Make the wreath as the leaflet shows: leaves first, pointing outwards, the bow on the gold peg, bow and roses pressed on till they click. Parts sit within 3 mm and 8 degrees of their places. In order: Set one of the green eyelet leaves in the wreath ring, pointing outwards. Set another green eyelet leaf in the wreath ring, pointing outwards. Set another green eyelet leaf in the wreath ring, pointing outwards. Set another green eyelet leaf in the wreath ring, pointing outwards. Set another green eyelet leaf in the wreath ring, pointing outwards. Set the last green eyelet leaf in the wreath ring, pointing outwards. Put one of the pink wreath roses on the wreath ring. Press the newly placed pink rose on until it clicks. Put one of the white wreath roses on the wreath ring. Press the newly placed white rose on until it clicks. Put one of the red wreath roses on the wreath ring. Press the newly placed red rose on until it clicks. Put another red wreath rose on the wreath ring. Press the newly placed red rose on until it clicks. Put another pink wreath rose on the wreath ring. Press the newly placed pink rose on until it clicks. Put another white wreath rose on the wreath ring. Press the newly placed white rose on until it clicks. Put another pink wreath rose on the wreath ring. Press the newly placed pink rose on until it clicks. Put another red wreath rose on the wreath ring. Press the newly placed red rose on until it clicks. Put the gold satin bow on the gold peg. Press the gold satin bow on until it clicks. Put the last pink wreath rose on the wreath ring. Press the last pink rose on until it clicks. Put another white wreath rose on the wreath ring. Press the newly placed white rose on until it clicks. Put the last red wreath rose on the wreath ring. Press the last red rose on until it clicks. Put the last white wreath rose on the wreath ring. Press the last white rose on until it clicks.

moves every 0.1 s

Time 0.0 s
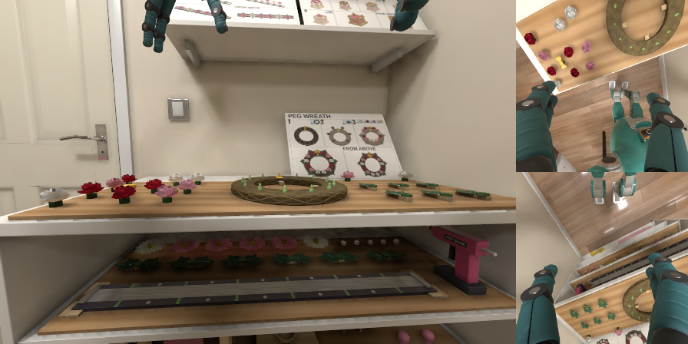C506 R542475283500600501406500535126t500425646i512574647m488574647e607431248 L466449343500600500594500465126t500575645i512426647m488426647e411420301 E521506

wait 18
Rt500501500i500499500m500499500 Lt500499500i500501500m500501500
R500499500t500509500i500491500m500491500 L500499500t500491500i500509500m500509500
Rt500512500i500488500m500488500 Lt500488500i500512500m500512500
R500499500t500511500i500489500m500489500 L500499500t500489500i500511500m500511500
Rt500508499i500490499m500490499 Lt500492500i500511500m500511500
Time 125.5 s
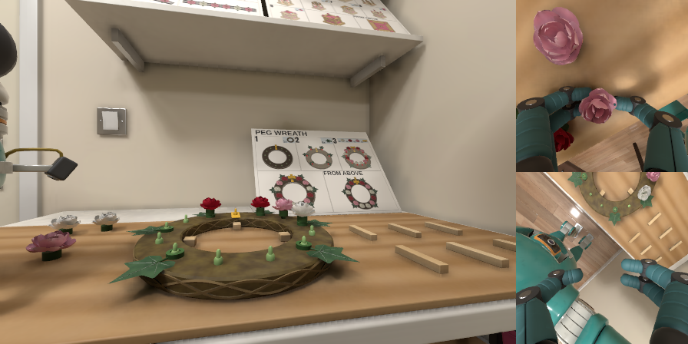C500 R525455286500600500559501581049t500467630i512532631m488532631e595422285 L430529295500600500583500444025t500522630i512480631m488480631e375443252 E491500

Li500505500m500505500
Lt500494499i500505499m500505499
Lt500503499
Lt500502498i500504498m500505498
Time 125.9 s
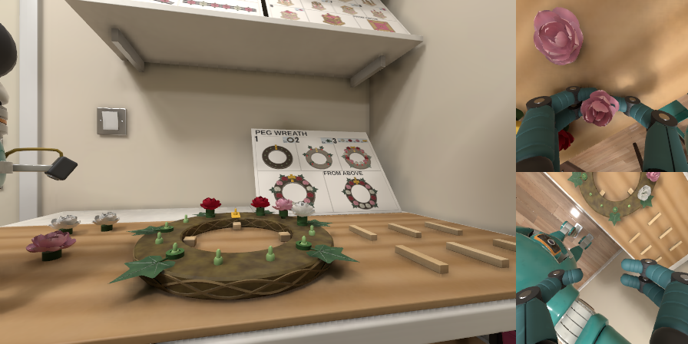C500 R525455286500600500559501581049t500467630i512532631m488532631e595422285 L430529295500600500583500445011t500515630i512488631m488487631e375443252 E491500

Li500503499m500503499
Lt500498499i500504499m500504499
L500498500
L500491500
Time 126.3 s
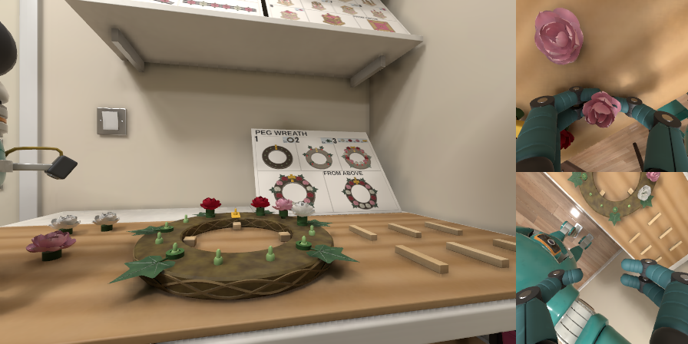C500 R525455286500600500559501581049t500467630i512532631m488532631e595422285 L430528295500600500583500445009t500517629i512492629m488490630e374443252 E491500

L501480501t500497499i500502500m500504499
L503465501500503500500i500502500
L507455502499507500500
L517465505499518500500t500496499i500503499m500504499e511484506
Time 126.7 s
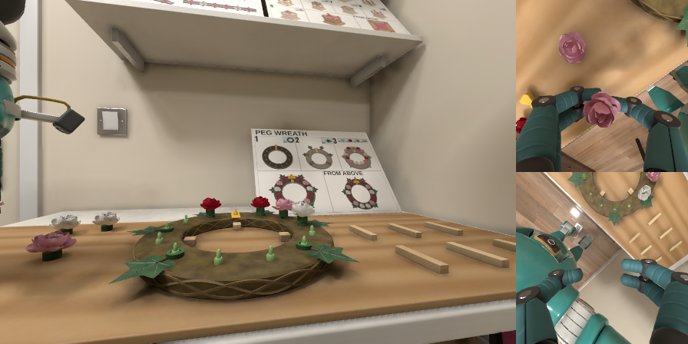C500 R525455286500600500559501581049t500467630i512532631m488532631e595422285 L432513296501600500578500438008t500517629i512492630m488491630e375440249 E491500

L528481507500528500500
L534493509500534500500
L536499509500536500500t500498500i500502500
L537500509500536500500i500501500m500503499e525495529
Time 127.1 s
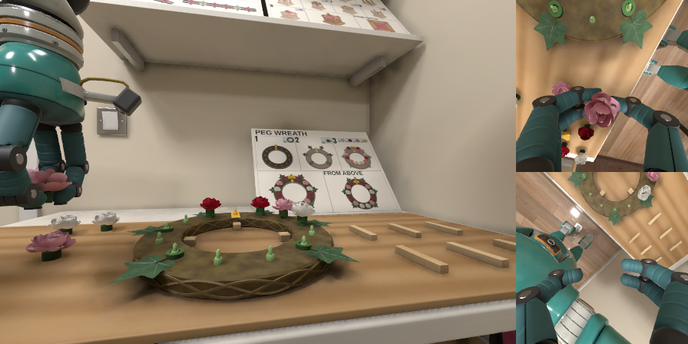C500 R525455286500600500559501581049t500467630i512532631m488532631e595422285 L447510300500600500537500407007t500516629i512493630m488491631e383436260 E491500

L537500509500537500500e527496528
L537500510500537500500t500498499e526499527
L536501509500536499500m500502499e526501525
L534500509500534499500t500499500
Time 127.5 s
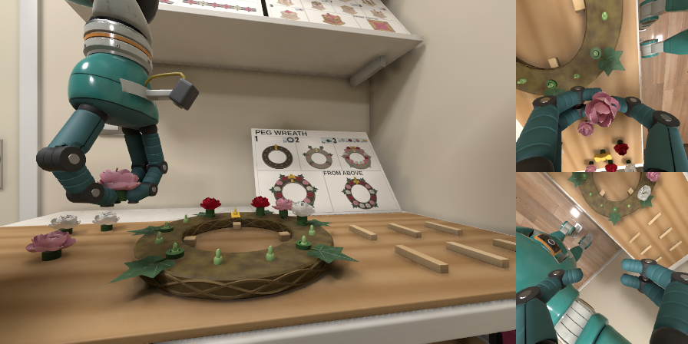C500 R525454286500600500559500581049t500467630i512532631m488532631e595422285 L463510304500600500483499401007t500516630i512493630m488491631e396435272 E491500

L530500508500531500500
L523500506501524500500
L516500504501517499500
L510500502500511499500t500499499
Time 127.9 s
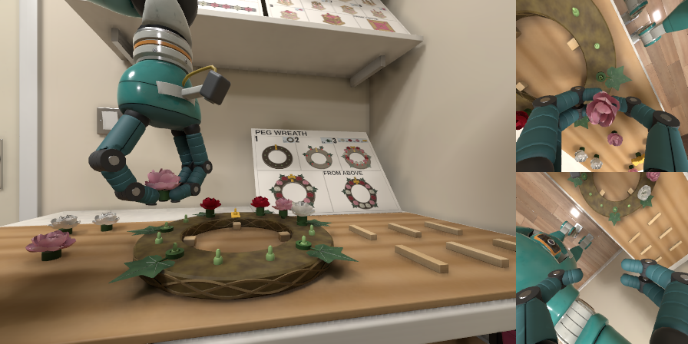C500 R525454286500600500559501581049t500467630i512532631m488532631e595422285 L473510306500600500452500412008t500517630i512493630m488491631e404437279 E491500

L507500501500507500500i500500499
L504500501500504500500i500499500
L502500501500502500500i500500501
hold
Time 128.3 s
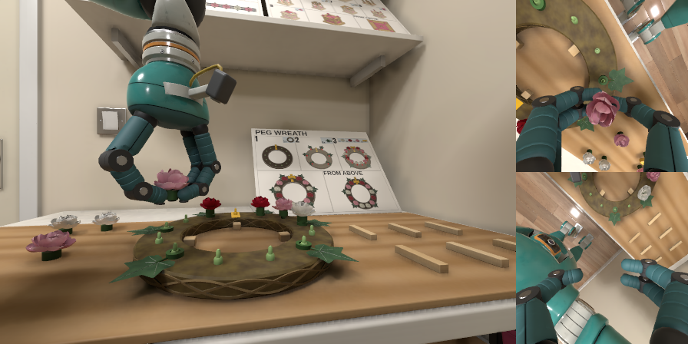C500 R525454286500600500559501581049t500467630i512532631m488532631e595422285 L474510306500600500447500415008t500517630i512492631m488491631e405437280 E491500

Li500501500
L500500500
hold
hold
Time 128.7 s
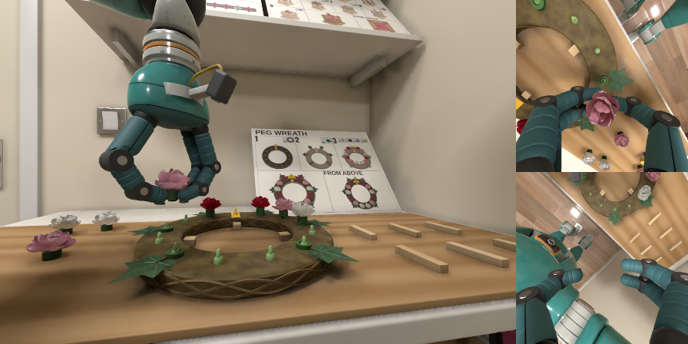C500 R525454286500600500559501581049t500467630i512532631m488532631e595422285 L474510306500600500447500415008t500517630i512493631m488491631e405437280 E491500

L502509499e502501502
L504518498e504505505
L504521498e504507506
L503520498e502507505
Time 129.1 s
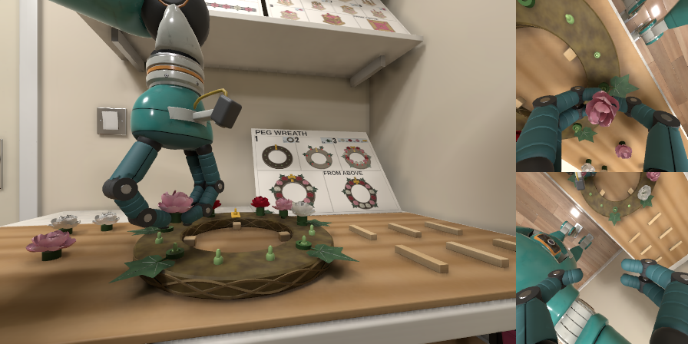C500 R525455286500600500559501581049t500467630i512532631m488532631e595422285 L475517306500600500447500415008t500517630i512493631m488491631e407439282 E491500

L502515498
L501512499
L500508500
L500507500
